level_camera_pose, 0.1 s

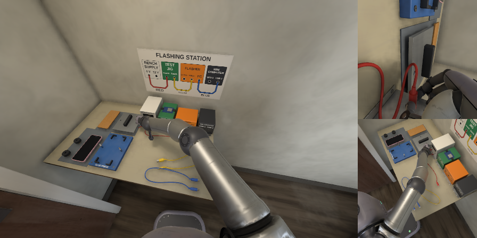R -215 579 503, 13 70 70, -98 0 19, 2, tips 19 28 90, 16 47 92, 5 38 53, -8 36 47. Base. Camera 623, 0 74 67, 100 0 0
R446645376513570570402500519002t500500500i500500500m500500500r500500500 B500500500

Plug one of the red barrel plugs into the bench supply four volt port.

R448645378514569571402500520000t498519488i504482487
